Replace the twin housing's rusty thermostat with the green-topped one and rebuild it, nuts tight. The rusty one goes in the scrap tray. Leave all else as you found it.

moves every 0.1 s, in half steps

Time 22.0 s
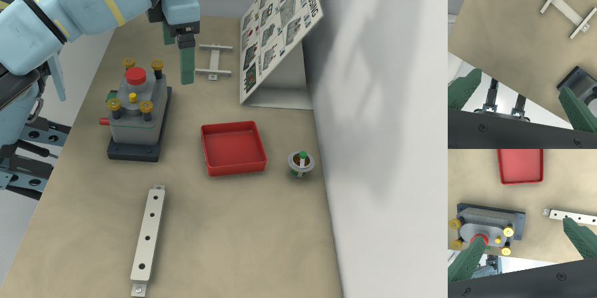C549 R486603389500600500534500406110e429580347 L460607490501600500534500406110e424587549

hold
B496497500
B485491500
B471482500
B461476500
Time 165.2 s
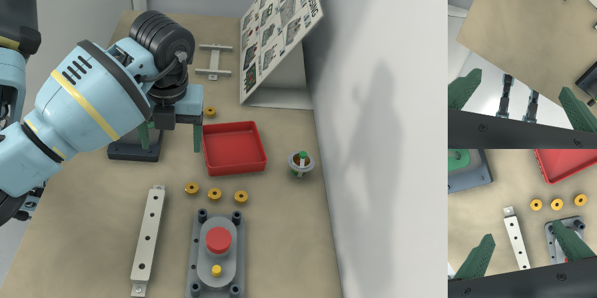C549 R482633368501600500600499496082e426605321 L446612499501600500534500406110e399589551

R434488605e512468521
R434490605e514462527
R436494604e514454533
R438498604e514448539
R446506590e514456539
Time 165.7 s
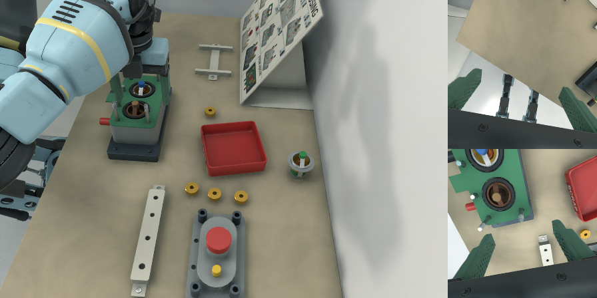C549 R465631396500600500600500496082e430593329 L446612499501600500534500406110e399589551

R458514566502500499500e511470530
R474516539e509486520
R489508517
hold
R501502502501500502500
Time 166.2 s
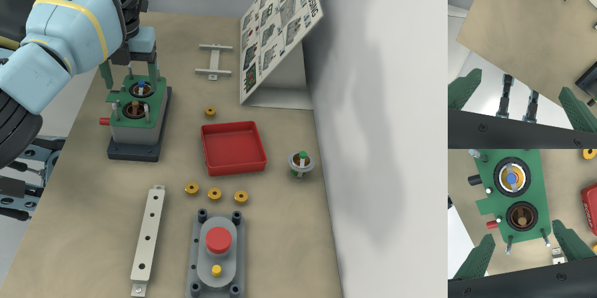C549 R459633405501600500600499496082e431589333 L447612499501600500534500406110e399589551

hold
hold
hold
R499530498500500500460
R499558498500500500460
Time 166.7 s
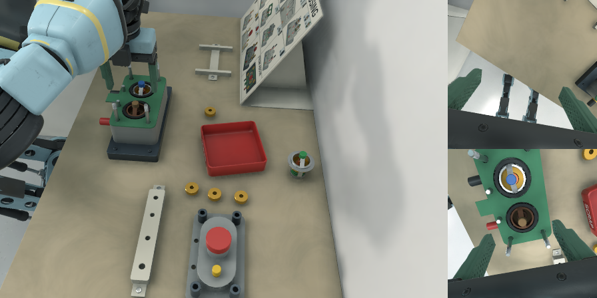C549 R459635406500600500600500496078e432590333 L446612499501600500534500406110e399589551

R501564497500500500460
R502548499500500500467
R500526500
R498508501
hold
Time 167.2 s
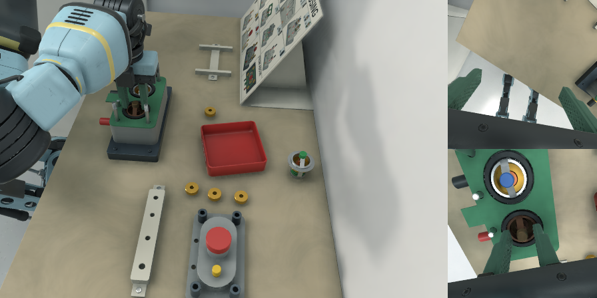C549 R459646405500600500600500496030e433594332 L447612499501600500534500406110e399589551

R500500500
R500500500500500500470
hold
hold
hold
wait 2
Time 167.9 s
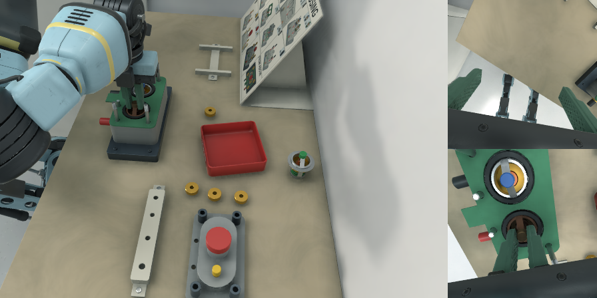C549 R459646405500600500600500496014e433594332 L447612499501600500534500406110e399589551

R500486500
R500466500
R500436500
R500412500
R500402500
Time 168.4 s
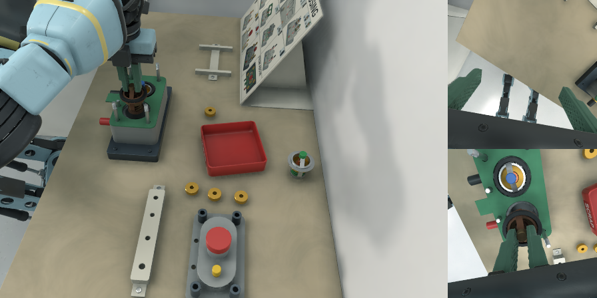C549 R459631405500600500600500496014e431589333 L447612499501600500534500406110e399589551

R506406498
R541436489e506486517
R582472481
R611508472
R621528471
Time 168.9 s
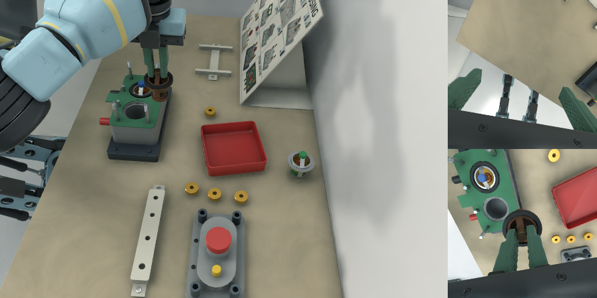C549 R474621402499600500600501496014e433586338 L447612499501600500534500406110e399589551

R621544471
R619552471
R616558473
R606558474
R578556480
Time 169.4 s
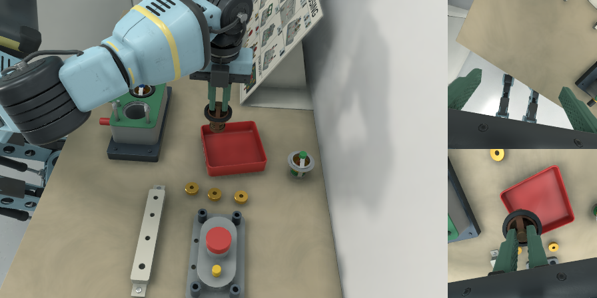C549 R507636394499600500600501496014e444591346 L447612499501600500534500406110e399589551

R551548488
R524528496
hold
hold
hold
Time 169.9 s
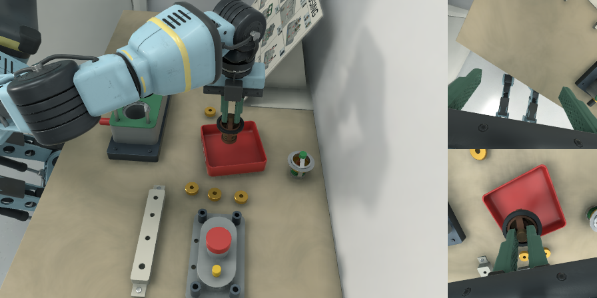C549 R511641393500600500600500496014e447593348 L446612499501600500534500406110e399589551

R500520500
R500540500
R499550498
R500544500
R500530500
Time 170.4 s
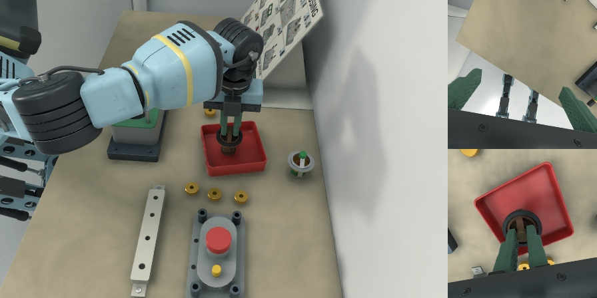C549 R511650392500600500600500496014e448596346 L447612499501600500534500406110e399589551

R500518500
R500508500
hold
hold
R500502500500500500516
hold
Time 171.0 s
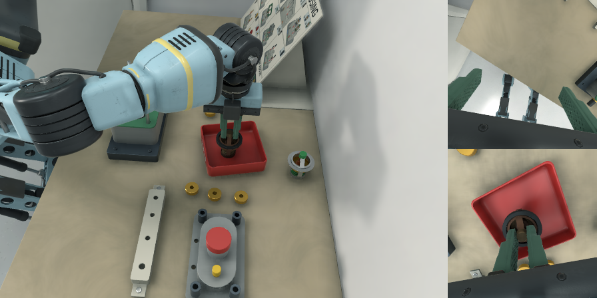C549 R511652392500600500600500496014e448597346 L447612499501600500534500406110e399589551

hold
R500500500
R500486500
R500460500
R517448487
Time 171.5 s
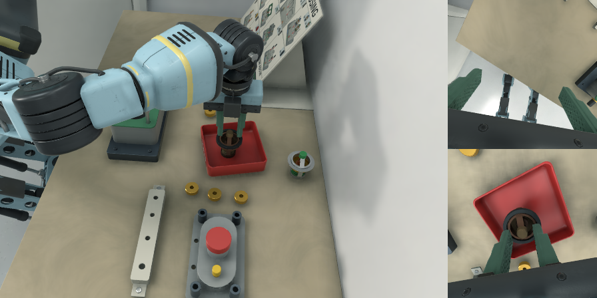C549 R511649392500600500600500496030e448596347 L447612499501600500534500406110e399589551

R548456461
R564476447
R561498450
R541508466498500501500
R520506484
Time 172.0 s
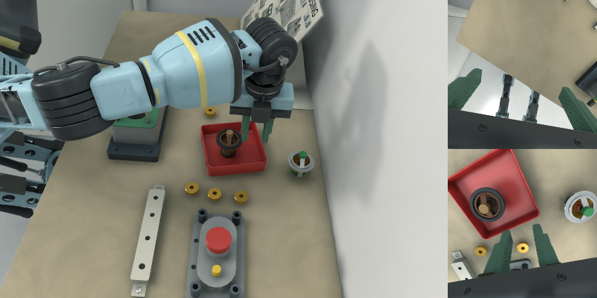C549 R524643382500600501600500496030e452597354 L447612499501600500534500406110e399589551

hold
hold
hold
B504498500
B516494500
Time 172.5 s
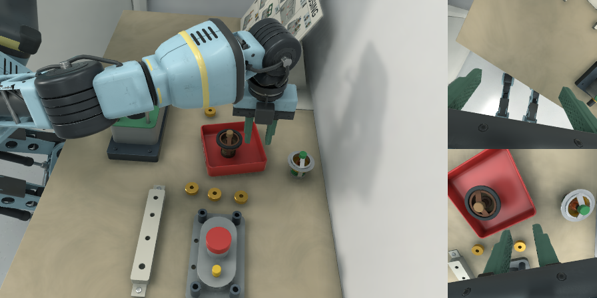C549 R526643381500600500600500496030e453597354 L447612499501600500534500406110e399589551

B531488500
B541484500
R508508499 B543483500
B536486500
B521491500
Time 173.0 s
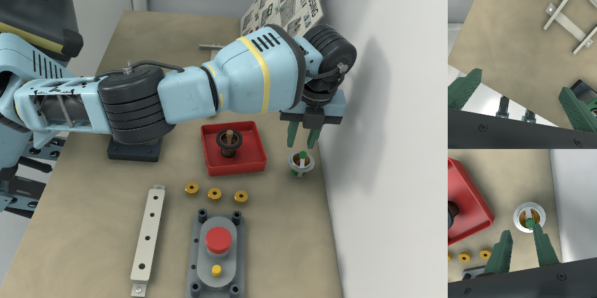C549 R547645381500600500600500496030e473597353 L469612498500600500534500406110e420589551

hold
hold
hold
hold
hold
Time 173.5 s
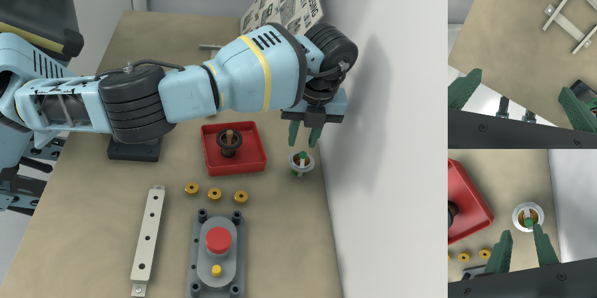C549 R547644381500600500600500496030e475597353 L469612498501600500534500406110e421589551

hold
hold
R508518499500504500500
R518538496500508500500
R514546497
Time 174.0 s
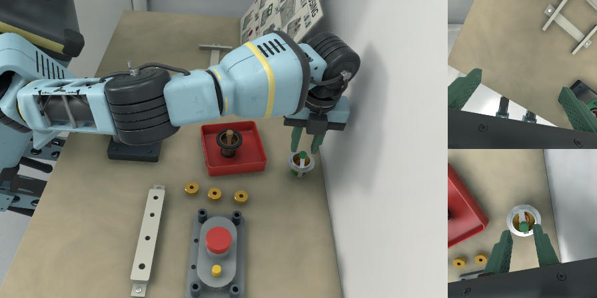C549 R550649380500600500600500493030e476598354 L469612498501600500534500406110e421589551

R504538501
R500522500
hold
hold
R500500500
R500500500500500500470
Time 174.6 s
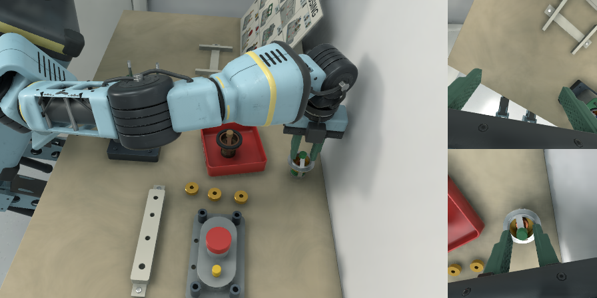C549 R550653380500600500600500493030e477600353 L469612498501600500534500406110e422589551

hold
hold
hold
hold
hold
R500470500
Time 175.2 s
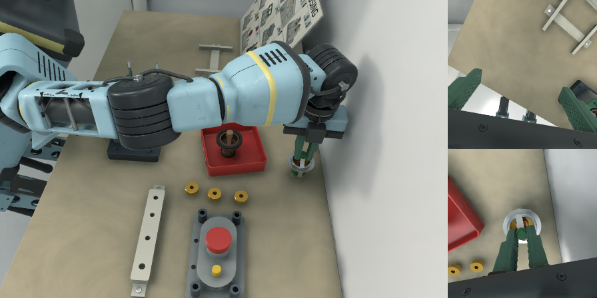C549 R550653380500600500600500493014e477600353 L469612498501600500534500406110e422589551

R500438500
R498412501
R491406503
R457414516
R419428528
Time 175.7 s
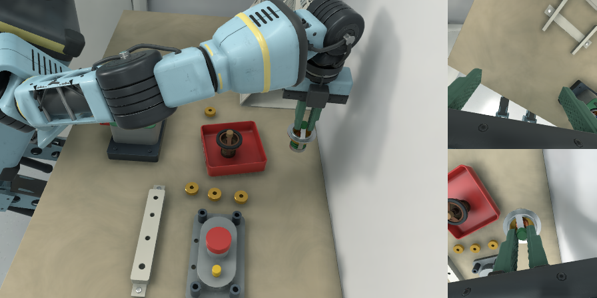C549 R544631382500600500600500493014e474592356 L469612498501600500534500406110e422589551

R393438535502498499500
R384444538
R380450540501498502500
R379452542
R375454543501498502500
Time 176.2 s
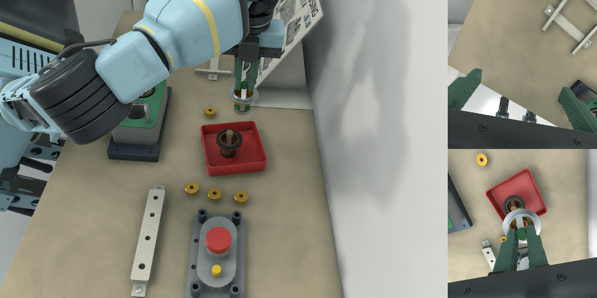C549 R516618392501600500600499494014e460585342 L469612498501600500534500406110e422589551

R375456542
R377462541501498502500
R383470541
R405486532
R434502522
